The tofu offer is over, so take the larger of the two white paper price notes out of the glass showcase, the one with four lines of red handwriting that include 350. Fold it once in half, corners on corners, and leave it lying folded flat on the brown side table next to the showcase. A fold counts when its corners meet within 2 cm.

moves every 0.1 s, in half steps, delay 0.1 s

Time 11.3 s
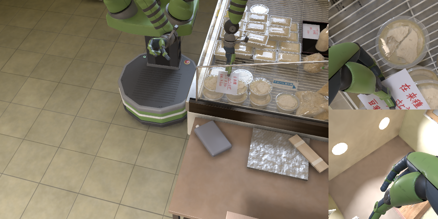C551 R482772539522491403414451485029t516509646i515572643m506535580e440721629 L567846576483553417489415448012t516480647i515442644m506465580e585709649

Lt499495500i500505500
Lt499495500i500505500
Li500505500
Lt499496499i500505500m500501501
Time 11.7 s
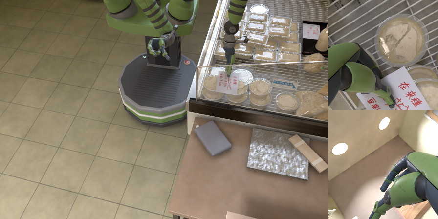C551 R482772539522491403414451485029t516509646i515572643m506535580e440721629 L567846576483553417489415448005t516476647i515448644m506465580e585709649

Lt499496499i500506500
Lt499496499
Lt499495499i500504500
Lt498495500i500505500
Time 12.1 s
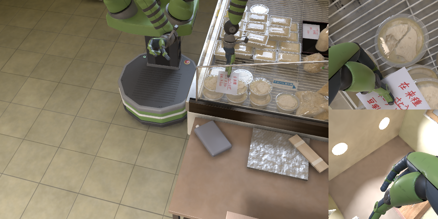C551 R482772539522491403414451485029t516509646i515572643m506535580e440721629 L567846576483553417489415448000t517472646i516454644m506465581e585709649

Lt498495499
hold
L500482506t499498500i501506497m500501500
L503460512500502500500t499493500i501511495m500501498
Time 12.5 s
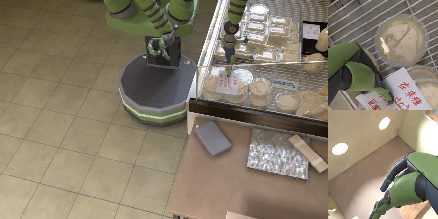C551 R482772539522491403414451485029t516509646i515572643m506535580e440721629 L567846576483553417489415448000t516470646i515455646m506465581e585709649

L505436518500506500500t499489499i502514493m500500496
L509422519500510500500t500487499i503515493
L511410519500512500500m501500496
L517394515498518500500m501500496
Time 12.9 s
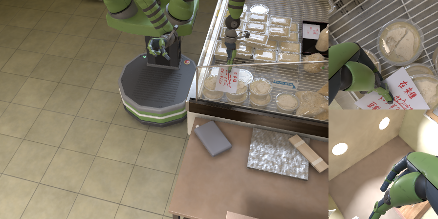C551 R482772539522491403414451485029t516509646i515572643m506535580e440721629 L568837578480553418488415448000t516470646i515456645m506465579e574699651

L523380515500526500500i501515493m500500496
L527372514500534500500m500500496
L530372508502540500500m500500496
L526374500500544500500e447474543
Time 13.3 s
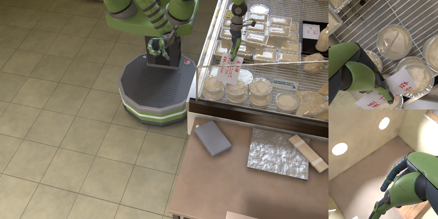C551 R482772539522491403414451485029t516509646i515572643m506535580e440721629 L570818580469553421481415451000t516470646i515456645m506465577e556687660

L524380493500546500500m500500496
L519386487500546500500
L515392483500546500500
L511398479500546500500
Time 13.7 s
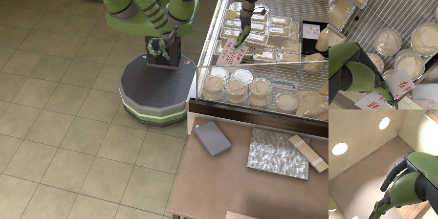C551 R482772539522491403414451485029t516509646i515572643m506535580e440721629 L574797580450553432468415457000t516470646i515456645m506464576e548684667

L508402474498548500500m501500496
L504406470498548502500
L500406466498546502500
L494408462500546500500
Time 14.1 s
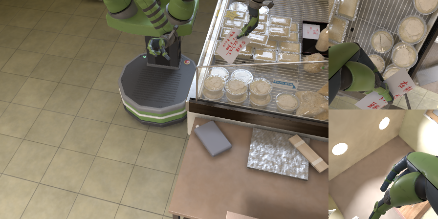C551 R482772539522491403414451485029t516509646i515572643m506535580e440721629 L575779576432553449457415468000t516470646i515456645m506464576e549684666

L489408455500546500500m500500496
L483410449500546500500
L475410442500546502500
L464412434498544502500
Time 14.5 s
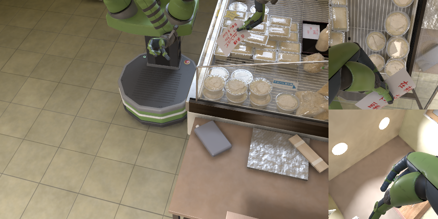C551 R482772539522491403414451485029t516509646i515572643m506535580e440721629 L573764569421553470450415481000t516470646i515456645m506464575e553686661

L452414425498544500500
L439420416498538500500
L427430412500532500500
L417446411500522502500
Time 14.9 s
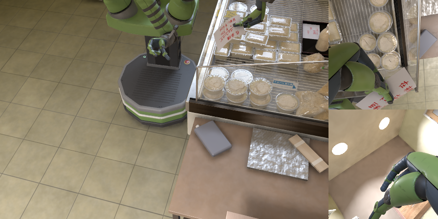C551 R482772539522491403414451485029t516509646i515572643m506535580e440721629 L566749558416554491447416495000t516470646i515456645m506464575e559691650

L409460414500514502500
L403474418
L396486422498496500500e496528438
L394502426498488500500e491522449
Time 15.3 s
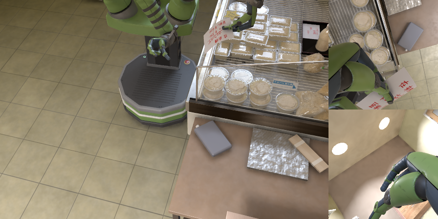C551 R482772539522491403414451485029t516509646i515572643m506535580e440721629 L551741543415553501447415500000t516470646i515456645m506464575e561697637

L394514432498480500500
L394526438500474500500
L391538445500470500500
L393546454500466500500
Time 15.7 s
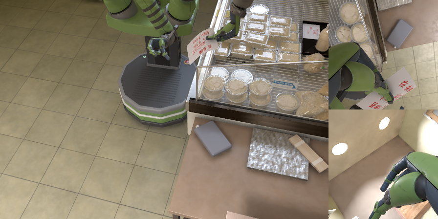C551 R482772539522491403414451485029t516509646i515572643m506535580e440721629 L533743529416553493447415495000t516470646i515456645m506464575e559700629

L400552464498462500500
L419546475498466500500
L441538486498472500500
L466520494
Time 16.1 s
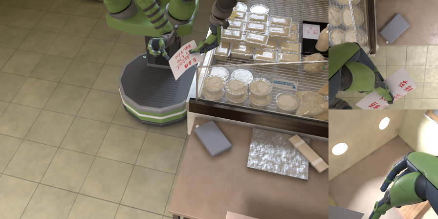C551 R482772539522491403414451485029t516509646i515572643m506535580e440721629 L515752520419553475449415484000t516470646i515456645m506464575e555699627

L484508499500492500500
hold
hold
hold
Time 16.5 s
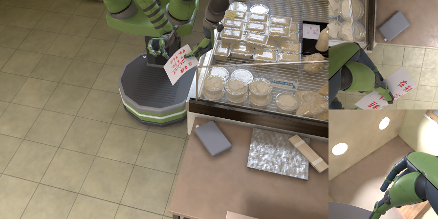C551 R482772539522491403414451485029t516509646i515572643m506535580e440721629 L511755519421553469451415481000t516470646i515456645m506464575e554698628

R502486496506500506500t499505500i500496500
R509478485511498511500
R518470467517498517500t499505500
R525472451517498517500t499505500i500496500
R528482440513498515500t498505500
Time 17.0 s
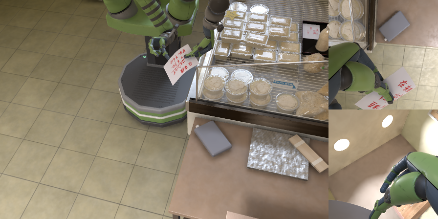C551 R483770537522498403417447482023t517513646i515568643m506535580e439719630 L511755519421553469450415481000t516470646i515456645m506464575e554698628

R528492436t498505500i500496500
R523502443t498505500i500496500
R519506455t499505500i500496500
R510502473500500500500t499505500i500496500
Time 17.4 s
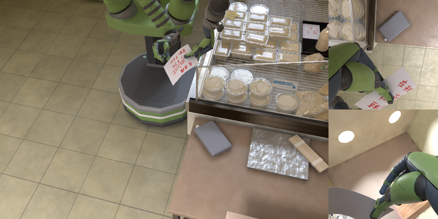C551 R489769526523505403421443478017t516517647i515564643m506535580e440721629 L511755519421553469450415481000t516470646i515456645m506464575e554698628

Rt499505500i500496500
Rt499505500i500496500
Rt499505500i500496500
Rt498505500i499496500
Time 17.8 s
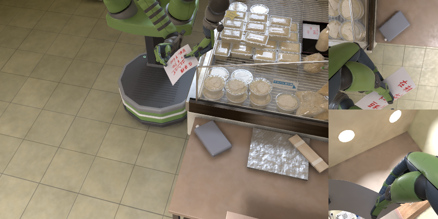C551 R490769522523505403421443478010t517521647i516558643m506535580e441724628 L511755519421553469450415481000t516470646i515456645m506464575e554698628

Rt498505499i499496500
Rt499504499i500496500m500499501
Rt499505499i500495500
Rt499505499i500495500m500499502
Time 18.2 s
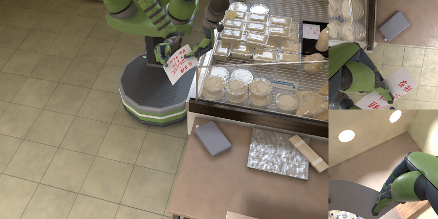C551 R490769522523505403421443478003t516526646i515554644m506535580e441724628 L511755519421553469450415481000t516470646i515456645m506464575e554698628

Rt499505499i500495500
Rt499505498i500495500
Rt499505499i500495500
Rt499505499i500495500
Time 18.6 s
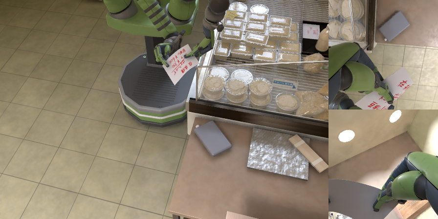C551 R490769522523505403421443478000t517534646i515549644m506534582e441724628 L511755519421553469450415481000t516470646i515456645m506464575e554698628

Rt498505499i500493499m500499500
Rt498505500i501493497m500499499
R502502504502500492500t499512499i502487494m500500496
R504506504505502482500t500519498i504481491
R508510504506502470500t500520497i504480490m500500496
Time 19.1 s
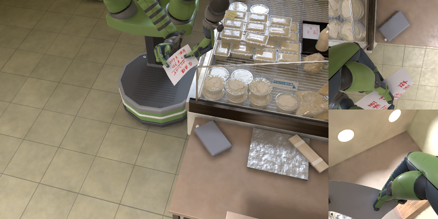C551 R490770522523505403420445478000t517534646i514548645m506534581e441724628 L511755519421553469450415481000t516470646i515456645m506464575e554698628

R512510505508504462500m500500496
R514512505508504458500m500500496
R514510505511504457500m500500496
R514508505511504457500m501500496
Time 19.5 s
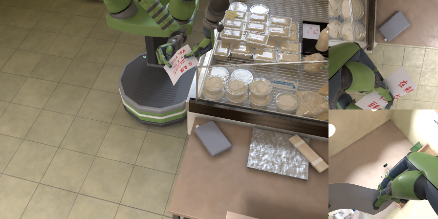C551 R492772522522505403409465478000t518536646i522548645m506535577e441725626 L511755519421553469450415481000t516470646i515456645m506464575e554698628

R512506505511504457500m501500496
R512504507511502457500m500500496
R512504507511502457500m500500496
R514500507513502457500m500500496
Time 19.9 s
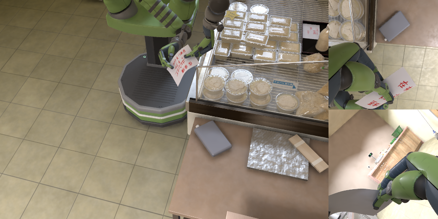C551 R495774523522506403403492478000t518536646i522548645m507534574e440727625 L511755519421553469450415481000t516470646i515456645m506464575e554698628

R512500505513504457500m500500496
R512498505513504457500
R512496507513502457500m500500496
R512494507513502457500
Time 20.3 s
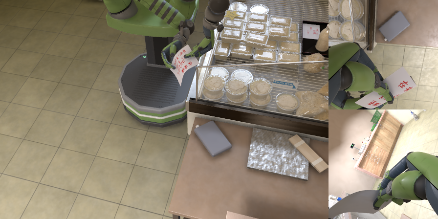C551 R497774523521507403404519480000t518536646i522548645m506534571e438727624 L511755519421553469450415481000t516470646i515456645m506464575e554698628

R512494507513502457500m501501496
R512492507515502457500
R512490507514502459500
R510488505514502459500m500501497
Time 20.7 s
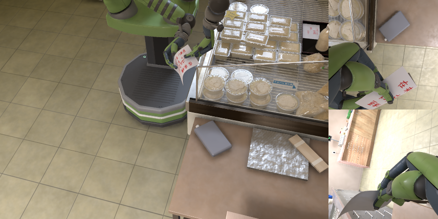C551 R500773524522510403412545484000t517536646i522548645m507535569e434726623 L511755519421553469450415481000t516470646i515456645m506464575e554698628

R512488507514500459500
R510486507515500457500
R510484507515500457500
R510482507515502457500
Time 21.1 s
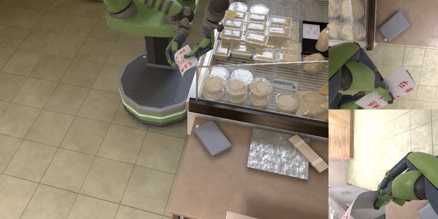C551 R502772525524512404426567490000t517536646i522548645m506535568e430725622 L511755519421553469450415481000t516470646i515456645m506464575e554698628

R510482507514502459500
R510482507514500461500
R508482506514498465500
R506486504510498475500
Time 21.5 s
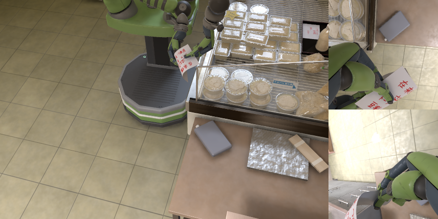C551 R504769525527514405445583497000t517536646i522548645m506535568e424724621 L511755519421553469450415481000t516470646i515456645m506464575e554698628

R502490504505500486500
hold
hold
hold
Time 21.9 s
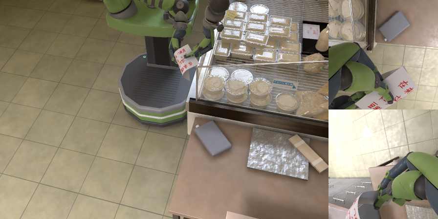C551 R505768526528515405452588500000t517536646i522548645m506535568e421723620 L511755519421553469450415481000t516470646i515456645m506464575e554698628

R498498502502500496500 L500500504t500488500i503513494
R498498502502500494500 L500502504t499500501i501499498m500501499
R498498502502500492500 L502504504t499520500i499477500m500502503
R500496504502500492500 L502506504t499531498i499462499m500502505
R500496504502500492500 L504506504t499531497i500467500m500501505
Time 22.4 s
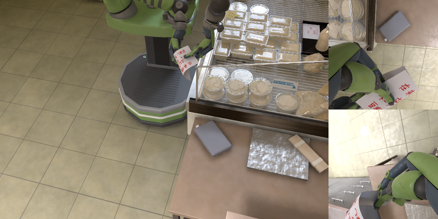C551 R505768526529516405455589501000t517536646i522548645m506535568e420724620 L512756519421553469450415481008t516478647i515445645m506467577e554698628

R500496504502500492500 L504506504i500479498
R498498502503500490500 L502504504i500492499
R498498502503500490500 L502504504
R498498502502500492500 L502504504
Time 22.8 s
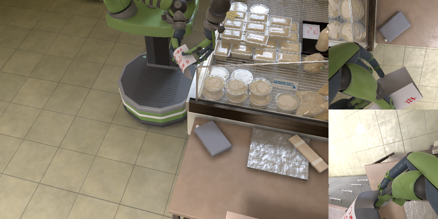C551 R505768526529516406460591503000t517536646i522548645m506535568e419724620 L513757519421553470450415481047t516503644i515416644m506467580e554698628

R500496504504498492500 L504504504
R500496504504498492500 L504504504
R498496502503500490500 L502504504
R498498502502500492500 L502504504
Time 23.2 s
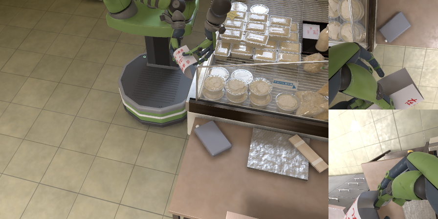C551 R505768526531517406464593505000t517536646i522548645m506535568e417724619 L513758520421553469451415481047t516503644i515415644m506467581e554698628

R500498504502500492500 L502504506
R500496504502500492500 L504504506
R500496504503500490500 L502504506
R498496502503500490500 L502506504
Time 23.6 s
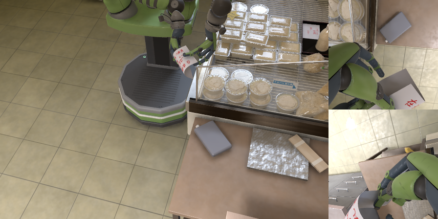C551 R505768526531517406469595506000t517536646i522548645m506535568e416724619 L514760520421553469451415481047t516503644i515415644m506467581e555698629

R498498502504500492500 L502506504
R498498502504500492500 L504506504
R500496504502500492500 L504504504
R500496504503500490500 L504504504
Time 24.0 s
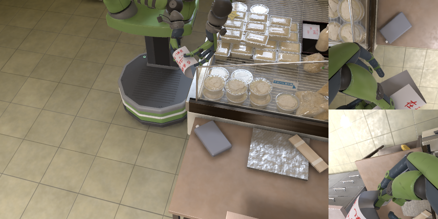C551 R505768526532517407474596509000t517536646i522548645m506535568e414724619 L515761520421553469450415481047t516503644i515415644m506467581e555698629

R500496504503500490500 L502504504
R500494504507500482500 L502504504
R502490504510500473500 L502504504
R502488504514500465500
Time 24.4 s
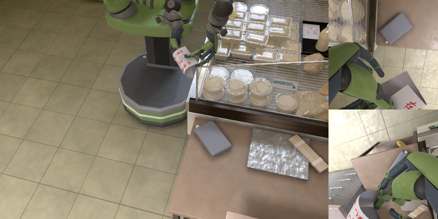C551 R506767526533517407481598512000t517536646i522548645m506535568e412724618 L516762520421553469451415481047t516503644i515415644m506467581e555698629

R504486504514500463500
R504486504514498463500
R504486504514498463500
R502484504514498461500
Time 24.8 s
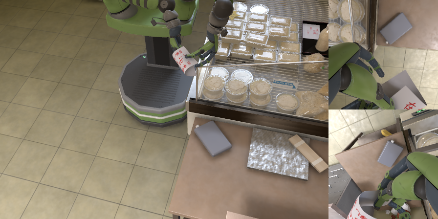C551 R507765526537517409503598520000t516536646i522548645m506535568e406726617 L516763521421553469450415481047t516503644i515415644m506467581e555698629

R500484504512500463500
R500488504510500475500
hold
hold
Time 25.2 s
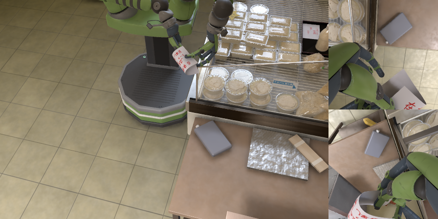C551 R508763527540517410522594527000t516536646i522548645m506535568e400728615 L516763521421553469450415481047t516503644i515415644m506467581e555698629

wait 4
L498498504
hold
hold
hold
R500498502503500490500i496482491 L496494502t499495501i500505500
R500500502505500482500t500517498 L496492502
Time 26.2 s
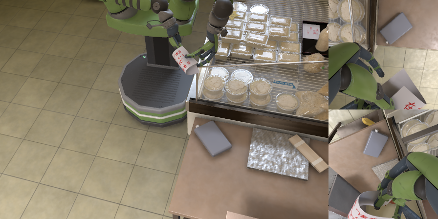C551 R508763527541517410522594527000t516536646i522548645m506535568e399728615 L516763521421553469450415481047t516503644i515415644m506467581e555698629

R500500502507500478500 L494490502i500505500
R500500502507500478500t503516498 L494492502t500496501i500505500
R500498504507500478500 L494492502t500496500i500505500
R500498504507500478500e479524489 L494492502t500496500i500505500
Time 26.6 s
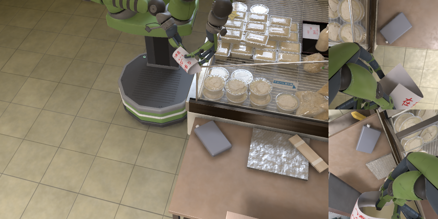C551 R508763527543516411533589531000t513537645i516548645m506535567e396731614 L515761520421553469450415481039t515498645i515422644m506466581e555698629

R500496502507500480500 L494490502t500496500i500505500
R500498502507500480500 L494490502t499495501i500505500
R498496502507500482500 L496490502t499495501i500505500
R498496504507498482500 L496490502t499495500i500505500
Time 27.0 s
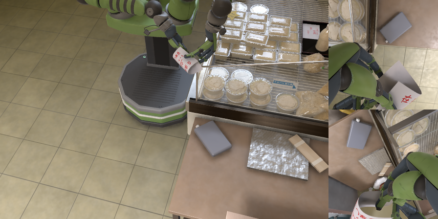C551 R509763527544514411544583535000t513537645i516548645m506535567e393734613 L514760520421553469450415481032t515494646i515428644m506466581e555698629

R498494502507498482500 L496490500i500505500
R496494502505500484500 L494490500t499496500i500505500
R498494502505500486500 L494492502t499495500i500505500
R498494502505500486500 L494492502t499495500i500505500
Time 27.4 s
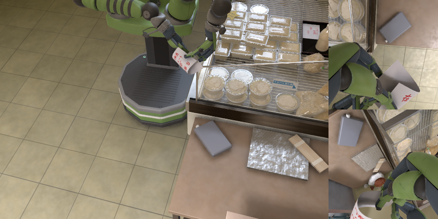C551 R509763527546514412551576539000t513537645i516548645m506535567e390737612 L514759520421553469450415481025t516490646i515434644m506466580e554698629

R496494502505500486500 L494490502t499495500i500505500
R496494502503500488500 L494490502t499495500i500505500
R496492502503500490500 L494490502t499495500i500505500
R496492502503500490500 L494492502t499495500i500506500
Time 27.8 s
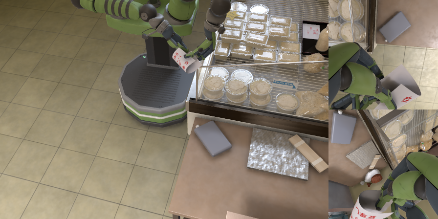C551 R508762527547512412557571541000t513537645i516548645m506535567e387739611 L513758520421553469450415481017t516485647i515440644m506466580e554698628

R494492502505500490500 L494492502t499495500i500506500
R494492502503500490500 L494492502t499495500i500506500
R496492502502500492500 L496490502t499495500i500506500
R496492502502500492500 L496490502t499495500i500506500
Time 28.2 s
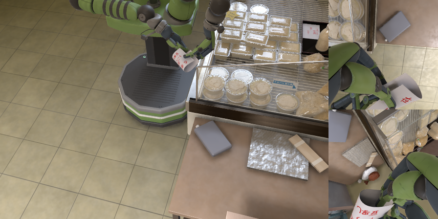C551 R508761526547512413561567542000t513537645i516548645m506535567e386740611 L512757519421553470450415481010t516481647i515446644m506466580e554698628

R494490502502500494500 L496490502t499495500i500506499
R492490502502500494500 L494490502t499495500i500507499
R492488502 L494490502t499495500i500506500
R494490502500500496500 L494492502t499495500i500505500
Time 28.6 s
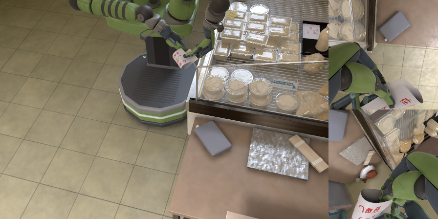C551 R507759526548511413563564543000t513537645i516548645m506535567e384741611 L512756519421553469450415481003t516477647i515453644m506466580e554698628

R496492502 L496494502i500506500
Lt499496499
Lt499496499
Lt499495500
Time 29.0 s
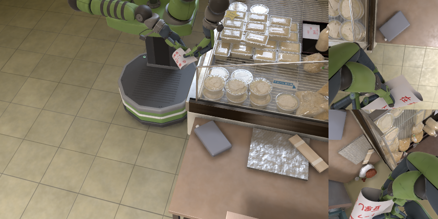C551 R506759526548511413564563543000t513537645i516548645m506535567e384741611 L511755519421553469450415481000t516475646i515457645m506466580e553698628

Rm501501499 Lt499495500
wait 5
Lt499500500
Lt499494500i501509496m501501499
Lt500488500i503514493m501500496
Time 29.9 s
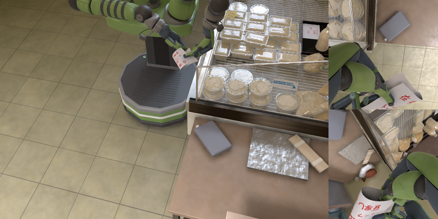C551 R506759526548511413564563543000t513537645i516548645m506536567e384741611 L511755519421553469450415481000t516474647i515457646m506466580e553698628

Lt500483499i504517491
Lm500500496
Lm500500496
Rt503515498i502482491 Lm500500496
R500500506t502508500i500489494m501500502 Lm500500496
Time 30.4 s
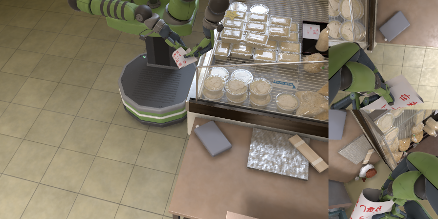C551 R506758526548511413564563543000t513537645i516548645m506536567e384741611 L511755519421553470450415481000t516473646i515458645m506465578e553698628

R502502506t501495501i499502497m501500505
R504502508t501486501i498511498m500498511 Lm500500496
R503502510t501485501i499513499m500499508
R497502524t499486501 Lm501500496
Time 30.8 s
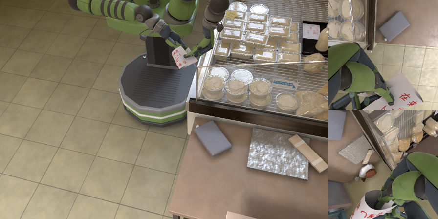C551 R507759526548511413564563543000t516532646i516551643m506534571e384741611 L511755519421553469450415481000t516473646i515458645m506464576e553698628

R490502539500500500500t499493500i500504500m500500503
R483502553500500502500t499498500m501500503 Lm500500496
R478502559500500506500i500499500 Lm500500496
R475498555495500512500t499501500m501500503
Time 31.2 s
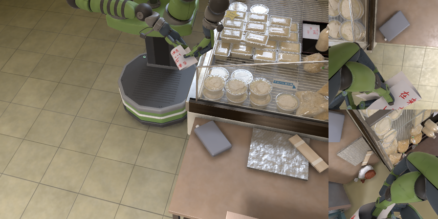C551 R506760532548511413564564543012t516520647i515561643m506533577e381738613 L511755519421553469450415481000t516473646i515458645m507464575e553698628

R471492548493500522500m500500503 Lm500500496
R470486534488500529500
R473482518486500535500
R476482505486500537500e515472513 Lm501500496
